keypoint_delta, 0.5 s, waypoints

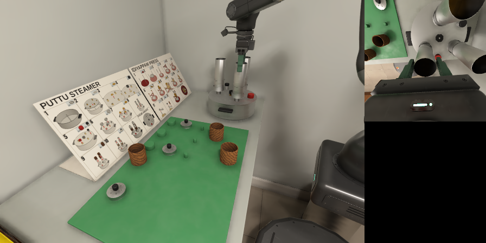R 260 213 837, 0 100 0, 40 0 92, 58. Base. Camera 468, -2 50 86, 100 4 0

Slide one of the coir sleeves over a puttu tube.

R500484500496499491504499509 B500500500
